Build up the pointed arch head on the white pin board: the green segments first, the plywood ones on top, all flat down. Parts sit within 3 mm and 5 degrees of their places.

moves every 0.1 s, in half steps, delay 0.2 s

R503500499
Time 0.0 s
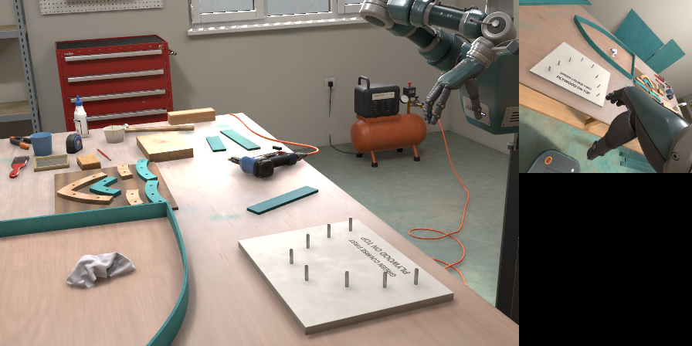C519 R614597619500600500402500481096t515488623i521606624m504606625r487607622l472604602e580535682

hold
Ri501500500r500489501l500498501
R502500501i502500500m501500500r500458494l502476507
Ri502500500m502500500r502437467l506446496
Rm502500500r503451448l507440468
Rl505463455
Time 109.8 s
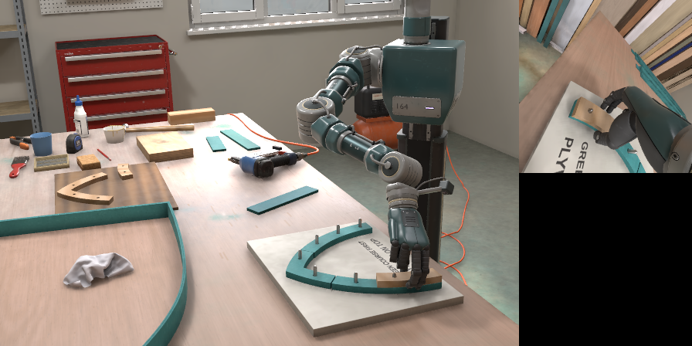C519 R573660543488599497510498401044t515517624i524576626m506576625r490540563l479539557e532600641

R501496503t500498500i499502500m500502500
R499472502t500492500i499508500m500508500e494480500
R494450509t500487500i500513500m500513500
R471448529500506500500
R445464556500512500500
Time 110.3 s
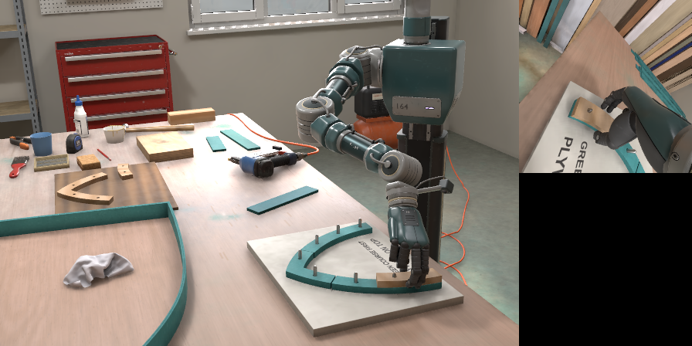C519 R572658543488599497510498401049t515515625i524579626m506579626r490540565l479539559e532599641

R427480570500516500500
R422490574500516500500e423492557
R422496576502516501500e428492561
R422498576502516501500e433494566
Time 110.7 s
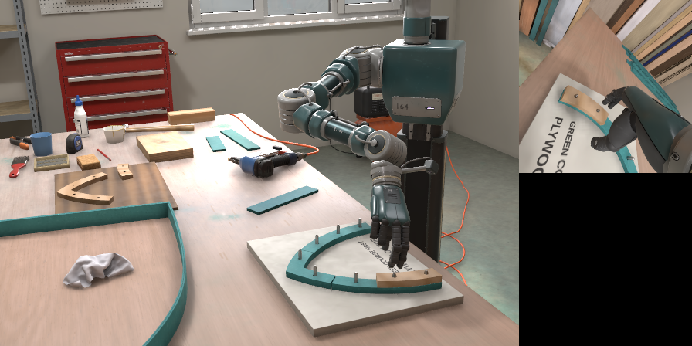C519 R562650552488599497503497400070t515504625i524589626m506589625r490540565l479539559e519595648

R422498574503516499500e437496570
R422498574502516501500e443496572
R422496574502516501500e448498574
R424498575500516500500e451494577
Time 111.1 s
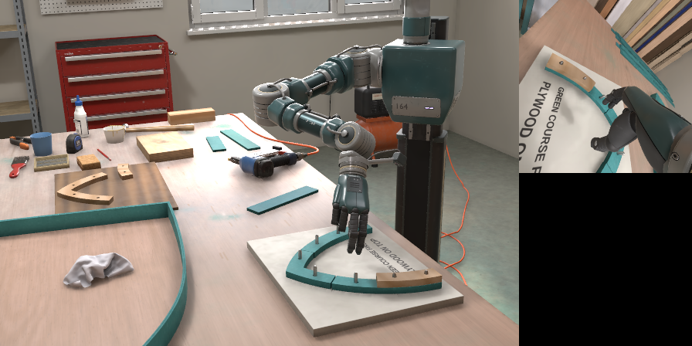C519 R544649568488599498491497400070t515504624i524589626m506589625r490540565l479539559e503593662

R422496574500516500500
R422496574502516501500
R423496573502516501500
R423498573502516501500
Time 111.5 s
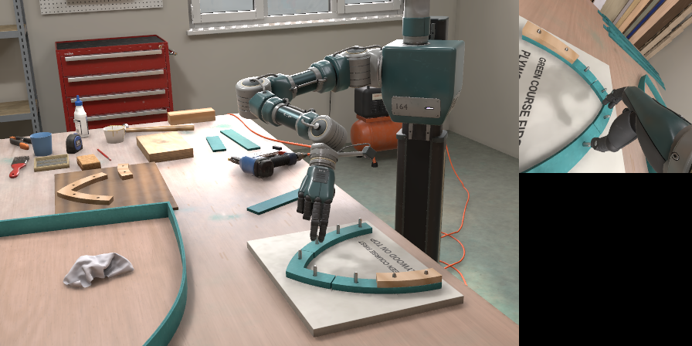C519 R527649583487599500480497402070t515504624i524589626m506589625r490540565l479539559e493592679

R422496574500516500500e476486587
R422496574500516500500e480482587
R422496574502516501500
R423496573502514501500
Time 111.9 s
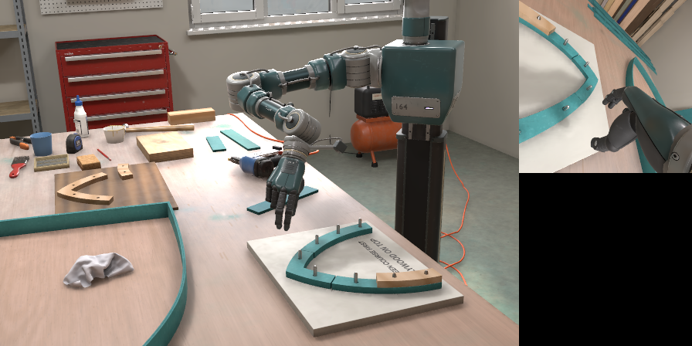C519 R510648599487599501468497405070t515504624i524589626m506589625r490540565l479539559e486591697

R423496573500514500500
R422496574500516500500
R422496574502518501500
R421496574502516501500
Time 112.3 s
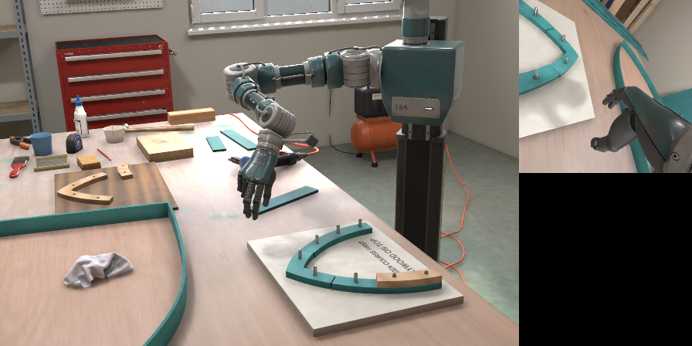C519 R493648614487599503458497409070t515504624i524589626m506589625r490540565l479539559e484588716

R421496574500516500500
R421496574499516502500
R422496574499516502500
R423496573500516500500
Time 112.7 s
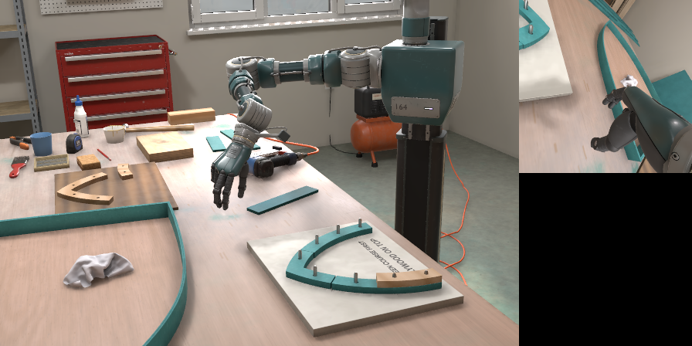C519 R477647628488599505449498414070t515504624i524589626m506589625r490540565l479539559e486586732

R423494573500516500500
R422496574502516501500
R421496574501516503500
R421496574499516502500
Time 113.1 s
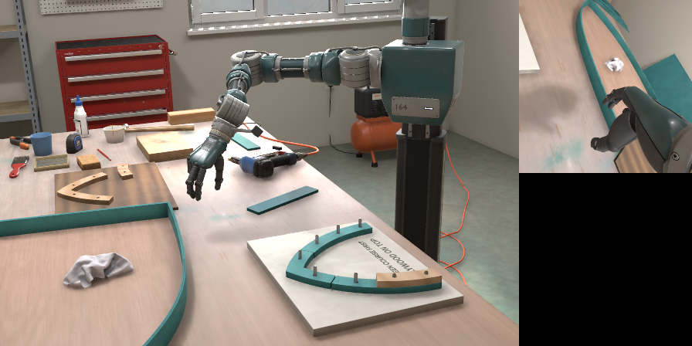C519 R458647645489599506438498422070t515504624i524589626m506589625r490540565l479539559e489583744

R422494574500516500500
R422494574502516501500
R421496574501516503500
R421496574499516502500
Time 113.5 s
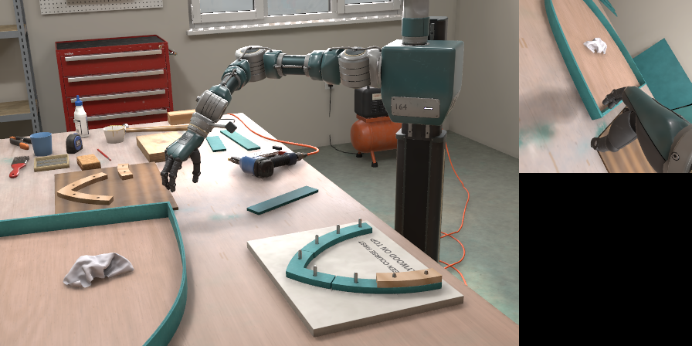C519 R440646661490599508429498430070t515504624i524589626m506589625r490540565l479539559e493581752

R422496574499516502500
R422496574502516501500
R422494574502516501500
R421494574499516502500
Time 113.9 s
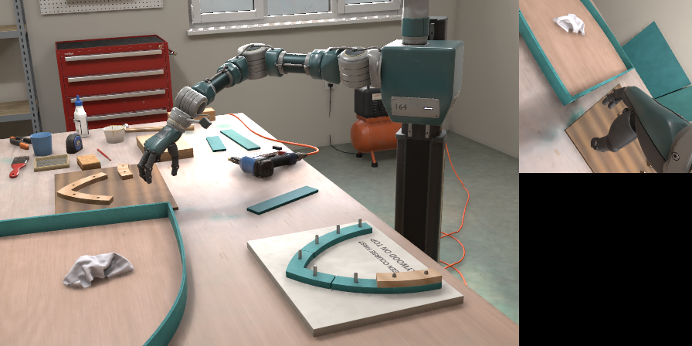C519 R425646674490599509422498437070t515504624i524589626m506589625r490540565l479539559e494580755

R422494574499516502500
R422494574501516503500
R422494574501516503500
R427496570501516503500
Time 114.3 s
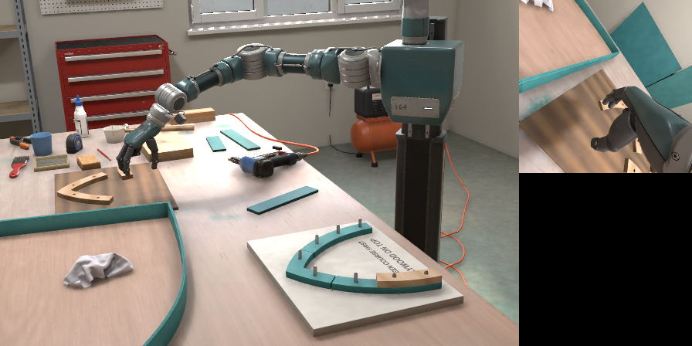C519 R406645692492599510415498448070t515504624i524589626m506589625r490540565l479539559e494580754

R440496558501514503500
R459494542501510503500
R480494522e489504474
Re493500486
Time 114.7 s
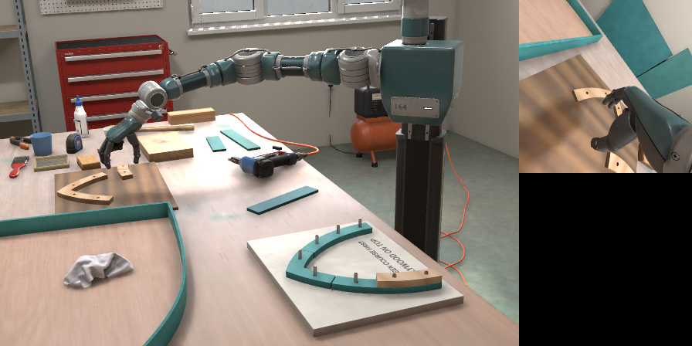C519 R391645705492599511410498457070t515504624i524589626m506589625r490540565l479539559e490583747

R504498500500500500500
hold
hold
hold
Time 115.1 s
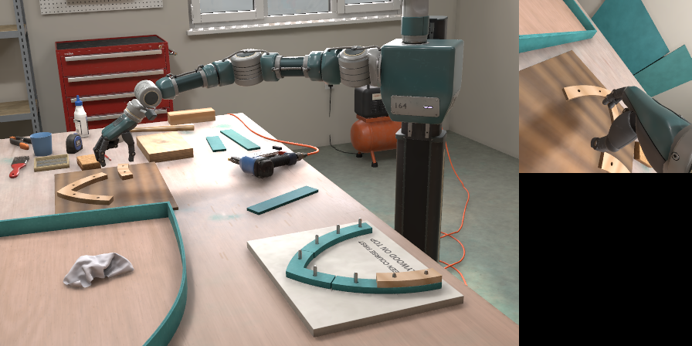C519 R387645709492599512409498460070t515504624i524589626m506589625r490540565l479539559e489583745

hold
R506496500
R507494499
R505494498
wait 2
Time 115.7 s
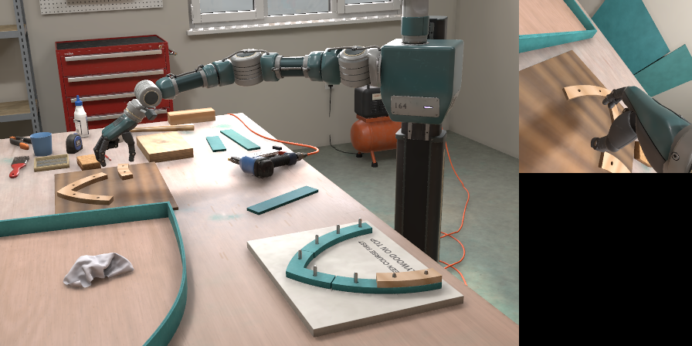C519 R387645709492599512409498460070t515504624i524589626m506589625r490540565l479539559e490583745

hold
B499499499
B494492492
B485482482
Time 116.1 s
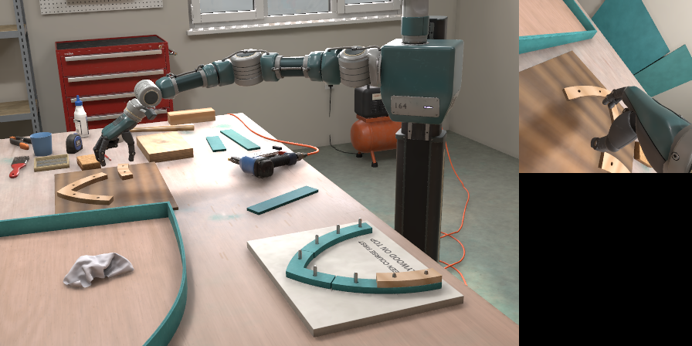C519 R387644708492599512409498460070t515504624i524589626m506589625r490540565l479539559e489583745

B477473473
B473469469
B475471471
B481478478
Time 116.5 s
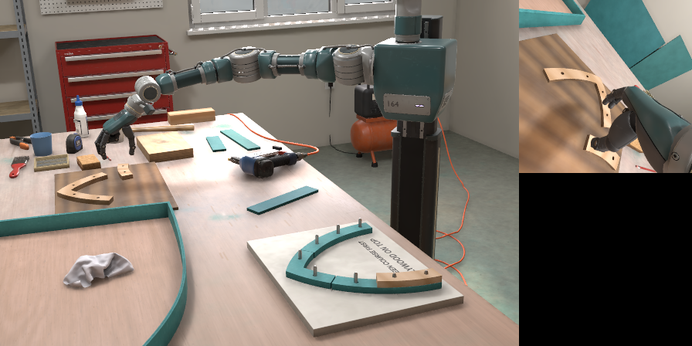C519 R384644725493599512407498464070t515504624i524589626m506589625r490540565l479539559e488583757

B491489489
hold
hold
hold
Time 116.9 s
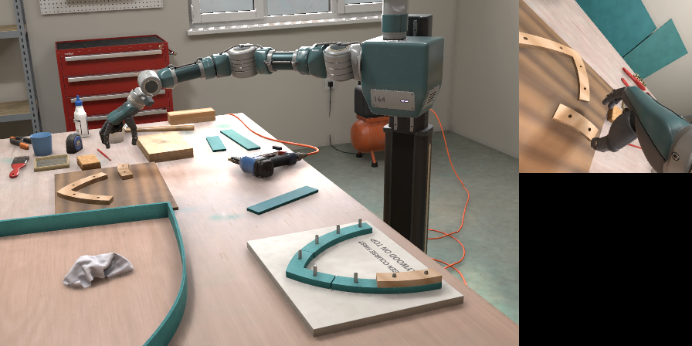C519 R380644755494599512405497470070t515504624i524589626m506589625r490540565l479539559e486583778

hold
hold
hold
hold
